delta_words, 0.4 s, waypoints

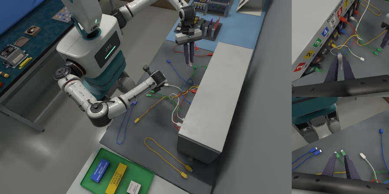R -78 862 582, -20 89 41, 90 0 44, 30. L 157 762 687, 8 93 -35, -98 0 -22, 16. Base. Camera 968, -11 85 52, 99 13 0

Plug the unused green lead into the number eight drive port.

R right 1 down 5 away 1 ccw 17 L right 28 down 14 near 3 ccw 17 close 16 B500500500
